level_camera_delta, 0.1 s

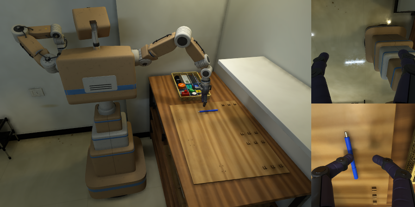R 337 819 1098, 6 100 -4, 2 4 100, 34, tips 0 -26 146, 0 25 146. L -663 717 1369, 0 100 0, 98 0 18, 126, tips 0 75 146, 0 -74 147. Base. Camera 882, 1 60 80, 100 -1 0

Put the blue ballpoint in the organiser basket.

R498507473503487506499t500500500i500500500 B500500500
